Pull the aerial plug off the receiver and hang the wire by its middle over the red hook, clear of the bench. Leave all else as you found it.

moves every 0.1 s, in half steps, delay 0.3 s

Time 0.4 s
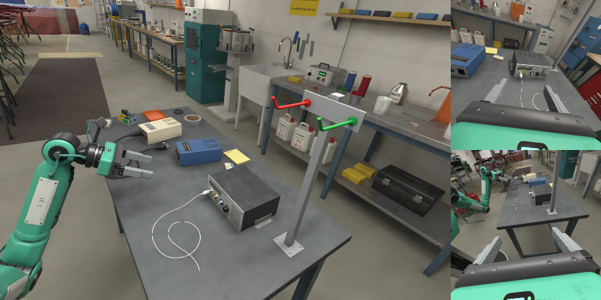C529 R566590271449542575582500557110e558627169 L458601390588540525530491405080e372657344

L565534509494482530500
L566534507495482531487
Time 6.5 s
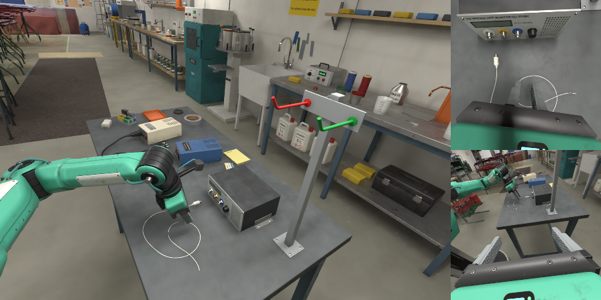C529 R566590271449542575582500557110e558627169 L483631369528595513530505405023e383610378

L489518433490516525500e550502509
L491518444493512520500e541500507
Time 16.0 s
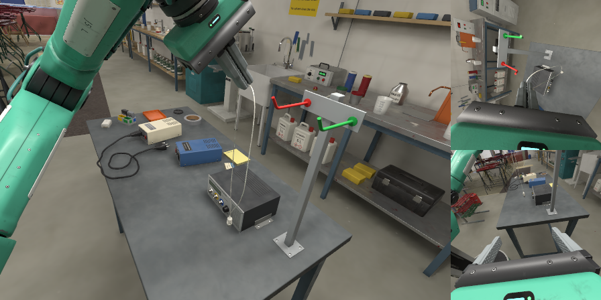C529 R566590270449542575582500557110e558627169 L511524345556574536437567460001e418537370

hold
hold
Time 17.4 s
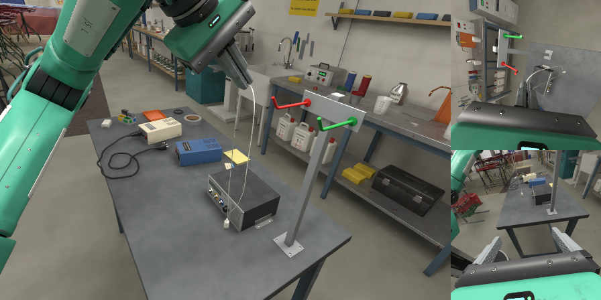C529 R566590270449542575582500557110e558627169 L511524345556574536437567460001e418537370

hold
L516502509
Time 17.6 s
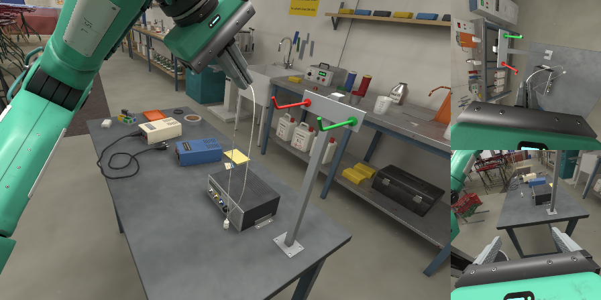C529 R566590270449542575582500557110e558627169 L511524345556574536437567460001e418537370

L534506522
L542508527
L542506530
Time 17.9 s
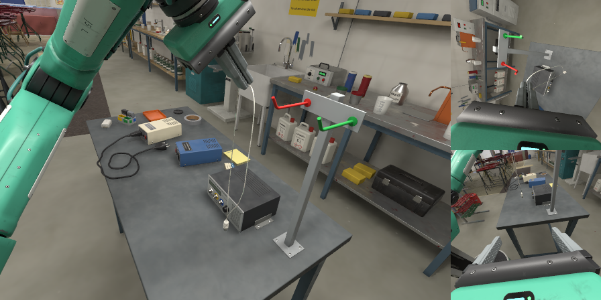C529 R566590270449542575582500557110e558627169 L511524345557574536437567460001e419537370

L541502529
L541500525
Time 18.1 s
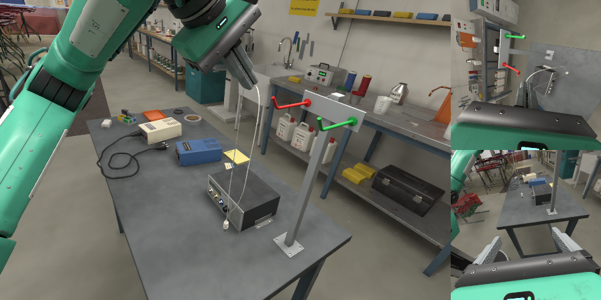C529 R566590270449542575582500557110e558627169 L516525348556575536437567460001e421537370

L541500525
L541504525
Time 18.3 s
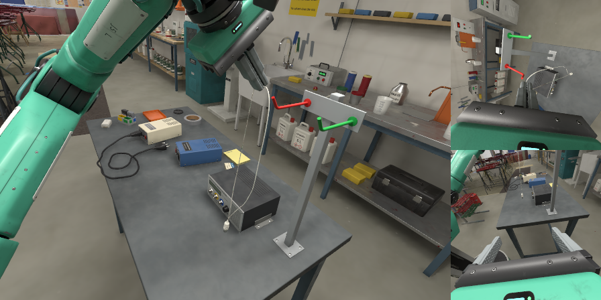C529 R567590271449542575582500557110e558627169 L520526352556575536437567460001e424538370

L540508523
L537512521
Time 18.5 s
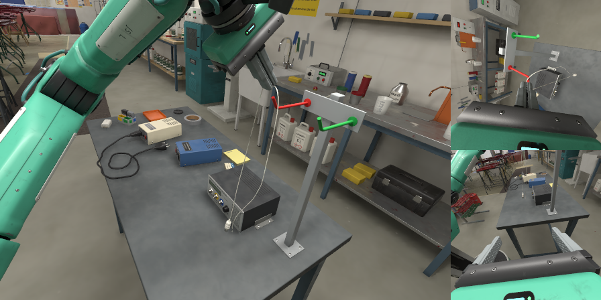C529 R566590271449542575582500557110e558627169 L524526354556575536437567460001e425538370

L531516519e516504499
L526518516
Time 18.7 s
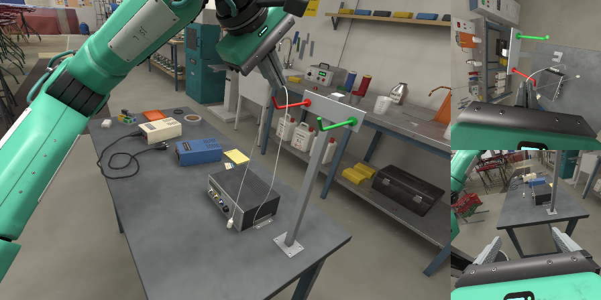C529 R566590271449542575582500557110e558627169 L530526357556575535437567460001e429538370

L517518510
L511520505
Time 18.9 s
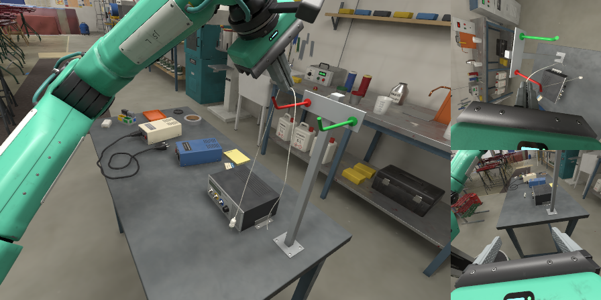C529 R567590271449542575582500557110e558627169 L534528360556575535437567460001e431539370

L503512502
L500504500
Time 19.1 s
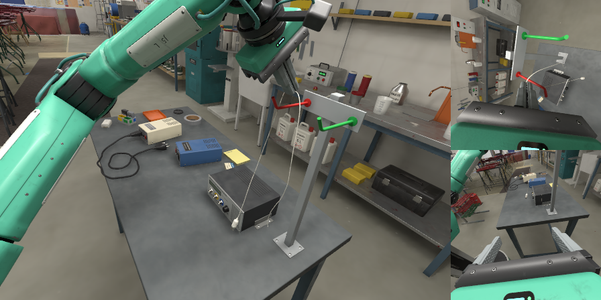C529 R566590271449542575582500557110e558627169 L536530362556575536437567460001e432540370

hold
hold
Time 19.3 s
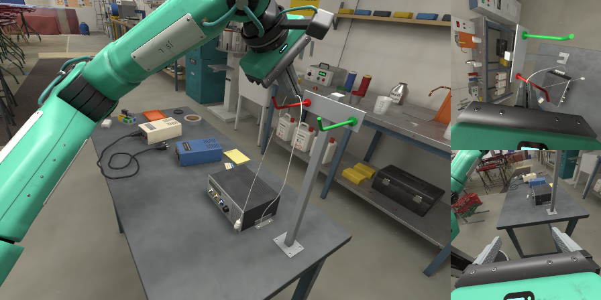C529 R566590270449542575582500557110e558627169 L538533362557574536437567460001e432541370

hold
hold
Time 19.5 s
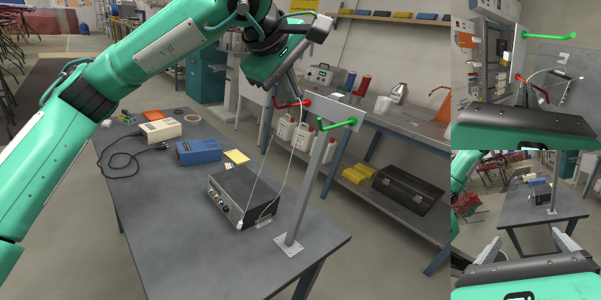C529 R566590271449542575582500557110e558627169 L538533362557574536437567460001e432541370

hold
hold
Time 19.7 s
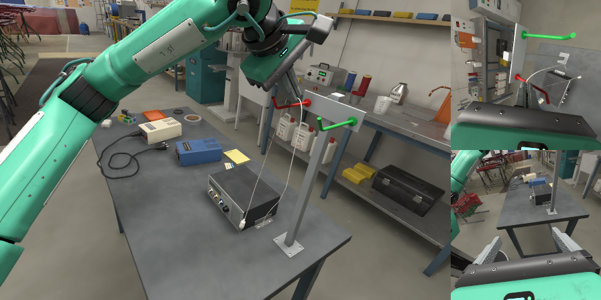C529 R566590270449542575582500557110e558627169 L538533362557574536437567460001e432541370

L497498498500500500512
hold
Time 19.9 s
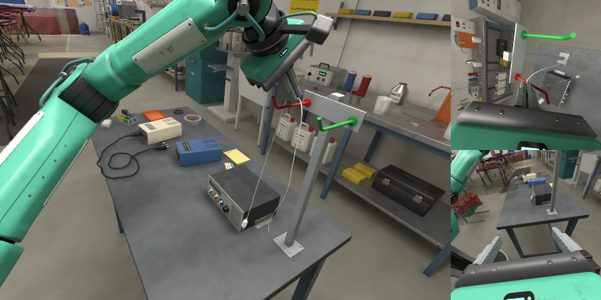C529 R566590270449542575582500557110e558627169 L538533362557574536437567460001e432541370

hold
hold
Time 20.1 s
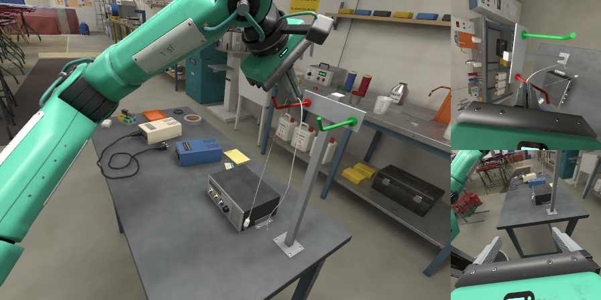C529 R566590270449542575582500557110e558627169 L538533362557574536437567460003e432541370

L495488494
L485468490
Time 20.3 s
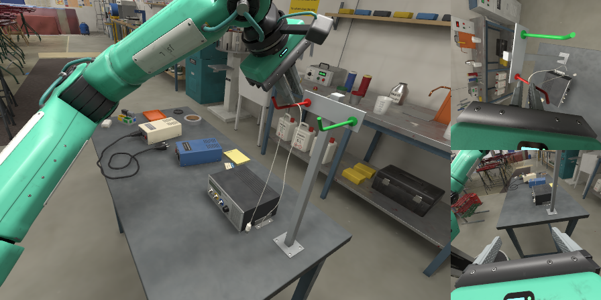C529 R566590271449542575582500557110e558627169 L537533362557574535437567460013e432541370

L474450481500500500507
L461442472
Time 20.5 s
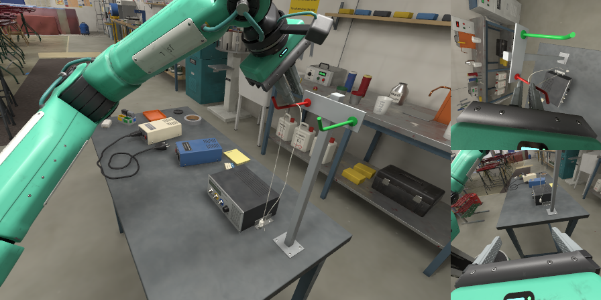C529 R566590271449542575582500557110e558627169 L537533362557574535437567460013e432540370

L445446463500500500512
L426464452
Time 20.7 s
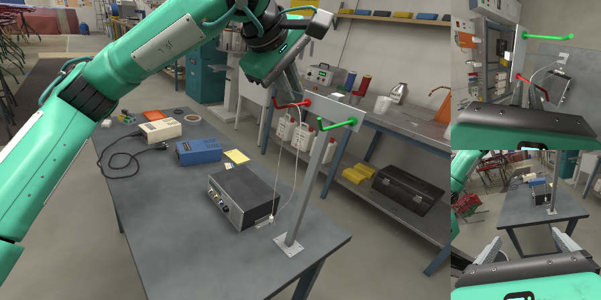C529 R567590271449542575582500557110e558627169 L536529361557574535437567460015e431538369

L412484445500500500524e455494505
L407498441e451500507
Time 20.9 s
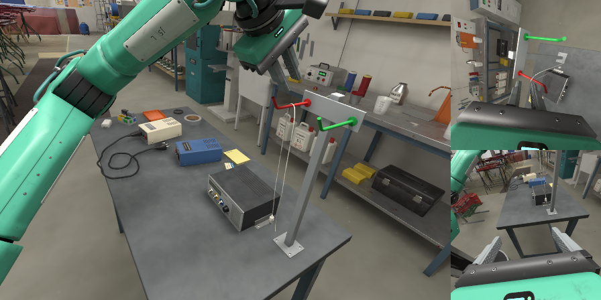C529 R566590271449542575582500557110e558627169 L533524359557574535437567460020e431537369

L415506447500500500517e458504507
L436508459e465502505
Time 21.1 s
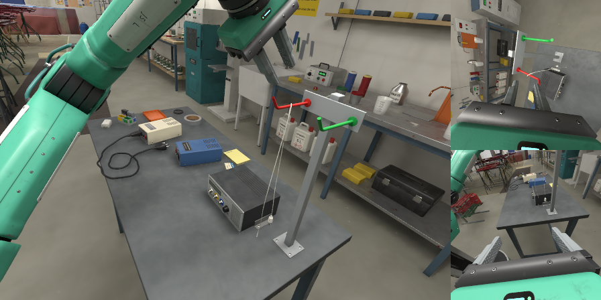C529 R567590270449542575582500557110e558627169 L525520354557574536437567460032e427535368

L456506472e473496500
L479504485e486496500
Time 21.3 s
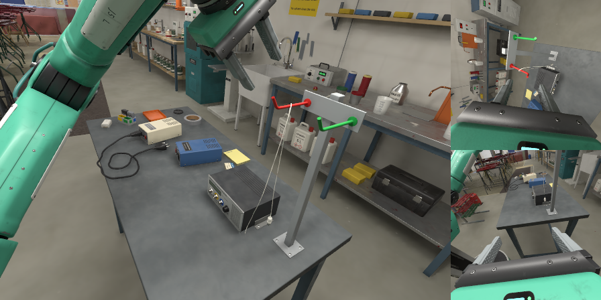C529 R566590270449542575582500557110e558627169 L513520347557574536437567461066e419535369

hold
hold
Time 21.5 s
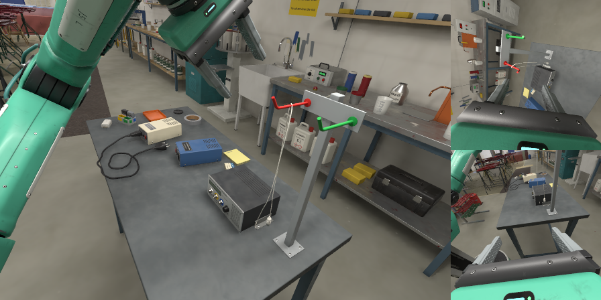C529 R566590270449542575582500557110e558627169 L507521343557574536437567461070e416535370

hold
hold
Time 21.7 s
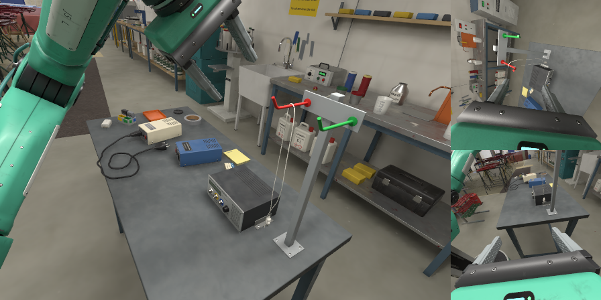C529 R566590270449542575582500557110e558627169 L506522342557574536437567461070e415535369

hold
hold
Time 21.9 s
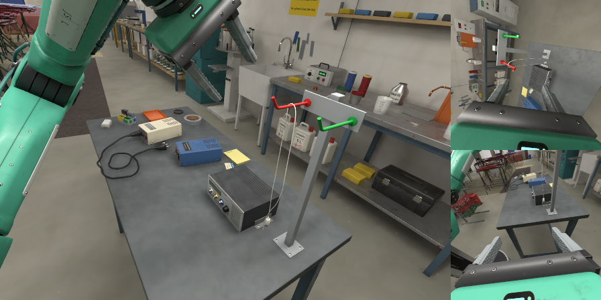C529 R567590271449542575582500557110e558627169 L506522342557574536437567460070e415535369

hold
hold
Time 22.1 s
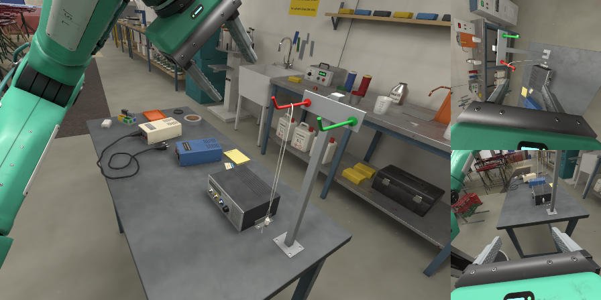C529 R566590271449542575582500557110e558627169 L506522342557574536437567460070e415535369

hold
hold
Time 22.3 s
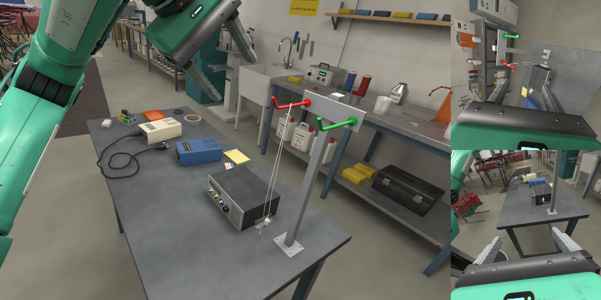C529 R566590271449542575582500557110e558627169 L506522342557574536437567460070e415535369

hold
hold
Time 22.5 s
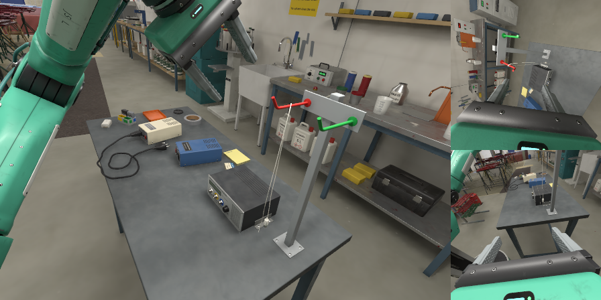C529 R566590271449542575582500557110e558627169 L506522342557574536437567460070e415535369

hold
hold
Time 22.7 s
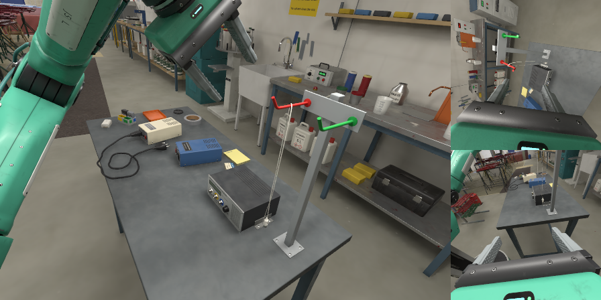C529 R566590271449542575582500557110e558627169 L506522342557574536437567460070e415535369

hold
hold
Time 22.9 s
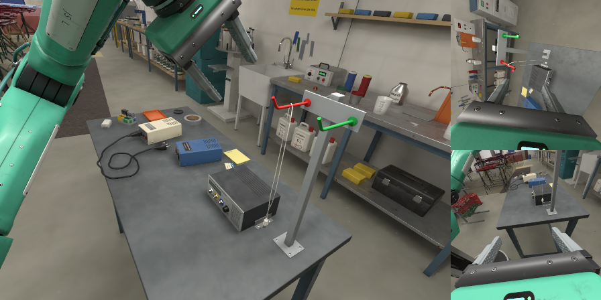C529 R566590271449542575582500557110e558627169 L506522342557574536437567460070e415535369

hold
hold
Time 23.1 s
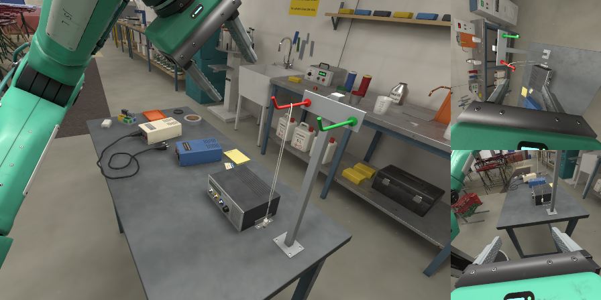C529 R566590271449542575582500557110e558627169 L506522342557574536437567460070e415535369

hold
hold
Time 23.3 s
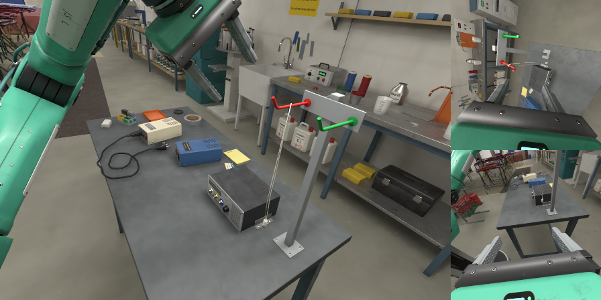C529 R566590271449542575582500557110e558627169 L506522342557574536437567460070e415535369

hold
hold
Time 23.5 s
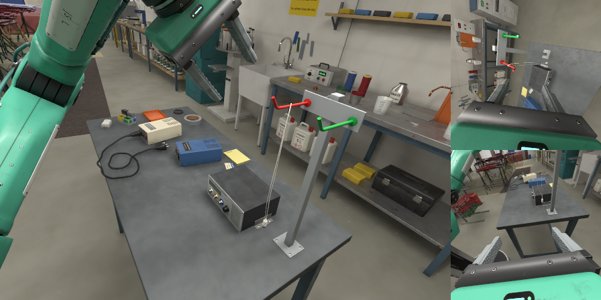C529 R566590271449542575582500557110e558627169 L506522342557574536437567460070e415535369

hold
hold
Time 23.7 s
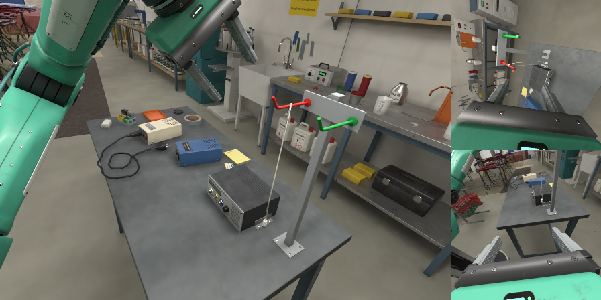C529 R566590271449542575582500557110e558627169 L506522342557574536437567460070e415535369

hold
hold
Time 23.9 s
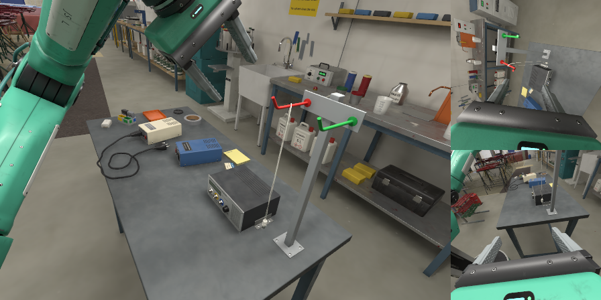C529 R566590271449542575582500557110e558627169 L506522342557574536437567460070e415535369

hold
hold
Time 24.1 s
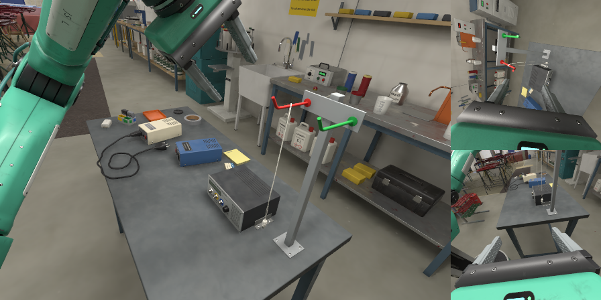C529 R566590271449542575582500557110e558627169 L506522342557574536437567460070e415535369

hold
hold
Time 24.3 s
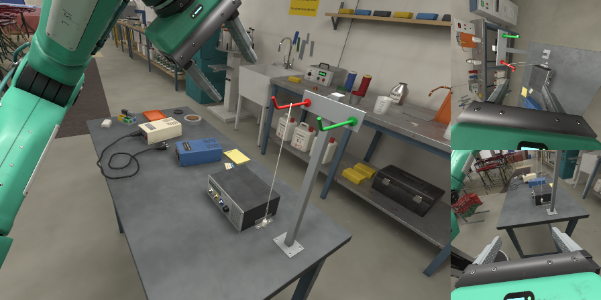C529 R566590271449542575582500557110e558627169 L506522342557574536437567460070e415535369

hold
hold
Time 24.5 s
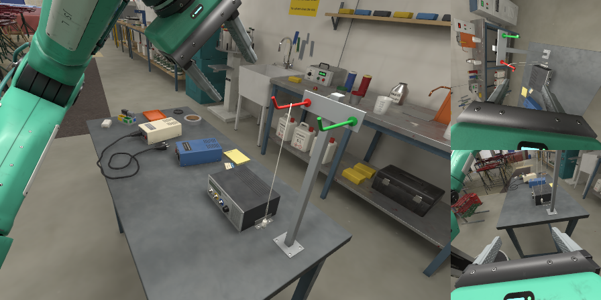C529 R566590271449542575582500557110e558627169 L506522342557574536437567460070e415535369

hold
hold
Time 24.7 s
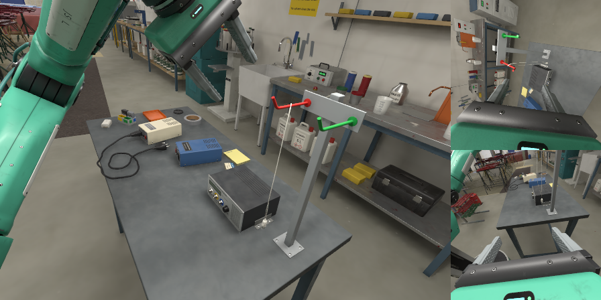C529 R566590271449542575582500557110e558627169 L506522342557574536437567460070e415535369

hold
hold
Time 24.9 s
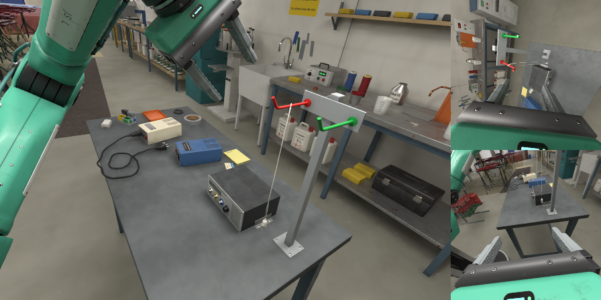C529 R566590271449542575582500557110e558627169 L506522342557574536437567460070e415535369

hold
hold
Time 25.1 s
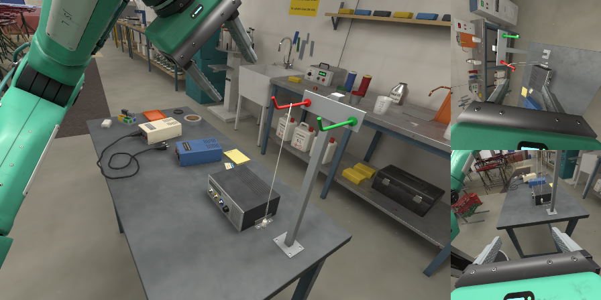C529 R566590271449542575582500557110e558627169 L506522342557574536437567460070e415535369

done
